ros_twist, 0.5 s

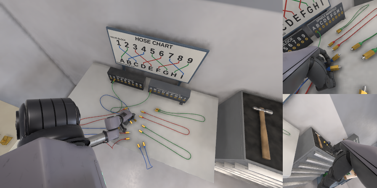R 406 -311 295, 48 -16 -86, 87 20 44, 96, tips 15 -12 123, 26 105 124, 5 106 125, -16 106 122, -40 102 103. L 230 315 -2, 6 -11 -99, -88 -47 0, 12, tips 16 -27 109, 23 -65 109, 5 -44 74, -11 -40 66, -27 -38 60. Base. Head 62 62. Camera 190 57 896, 22 41 -88, 88 -47 0

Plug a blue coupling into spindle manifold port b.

right_twist: {linear: {x: 0.000, y: 0.000, z: 0.000}, angular: {x: 0.00, y: 0.00, z: 0.00}}
right_gripper: {position: 0.096}
right_thumb: {thumb_x: 0.000, thumb_y: 0.000, thumb_z: 0.000}
right_index: {index_x: 0.000, index_y: 0.000, index_z: 0.000}
right_middle: {middle_x: 0.000, middle_y: 0.000, middle_z: 0.000}
right_ring: {ring_x: 0.000, ring_y: 0.000, ring_z: 0.000}
right_little: {little_x: 0.000, little_y: 0.000, little_z: 0.000}
left_twist: {linear: {x: 0.002, y: 0.000, z: -0.001}, angular: {x: 0.00, y: 0.00, z: 0.00}}
left_gripper: {position: 0.012}
left_thumb: {thumb_x: 0.000, thumb_y: 0.000, thumb_z: 0.000}
left_index: {index_x: 0.000, index_y: -0.002, index_z: 0.002}
left_middle: {middle_x: 0.000, middle_y: 0.000, middle_z: 0.000}
left_ring: {ring_x: 0.000, ring_y: 0.000, ring_z: 0.000}
left_little: {little_x: 0.000, little_y: 0.000, little_z: 0.000}
cmd_vel: {linear: {x: 0.000, y: 0.000}, angular: {z: 0.000}}
head: {pan: 0.00, tilt: 0.00}
